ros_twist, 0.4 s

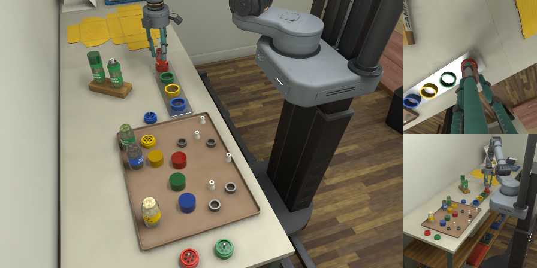R 402 -424 79, 0 -1 -100, 19 -98 1, 44. Base. Camera 588 718 766, -21 -67 -71, -95 31 0

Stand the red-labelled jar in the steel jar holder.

twist: {linear: {x: -0.002, y: 0.000, z: -0.001}, angular: {x: 0.00, y: 0.01, z: 0.00}}
gripper: {position: 0.059}
cmd_vel: {linear: {x: 0.000, y: 0.000}, angular: {z: 0.000}}
